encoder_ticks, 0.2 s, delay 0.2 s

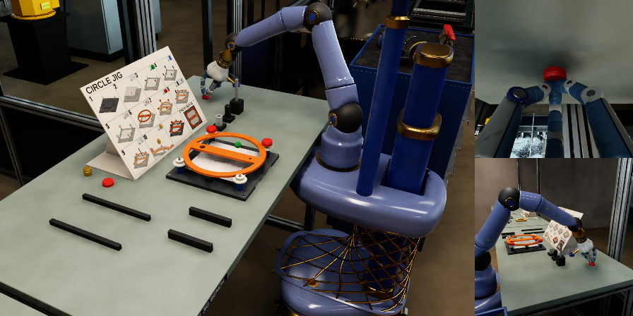R joints 38 27 34 97 -19 31 -57, 644 -95 29, 51 0 -86, 43 87 26, 0, tips 0 -5 147, 7 5 147, -5 5 148. Torso joints 377. Base. Camera -186 1346 747, 37 -77 -53, -90 -43 0
2478,2361,2439,3149,1833,2397,1401,0,0,-5,147,7,5,147,-5,5,148,377,0,0,2048

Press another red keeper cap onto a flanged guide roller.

2474,2361,2442,3126,1837,2440,1398,0,0,-1,144,1,0,142,3,-2,142,376,0,0,2048
